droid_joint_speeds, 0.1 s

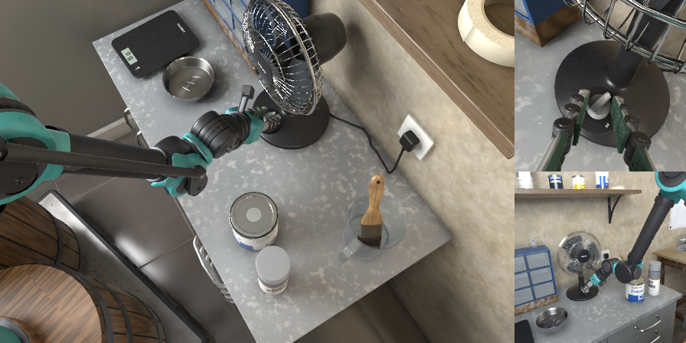R joints -87 49 153 8 44 -12, 233 755 63, -6 72 -69, 100 8 0, 30. Camera 598 335 987, -28 28 -92, 76 65 -3

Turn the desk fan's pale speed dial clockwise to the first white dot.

[-0.22, 0.00, 0.00, -0.95, 0.02, 1.32, 1.00]
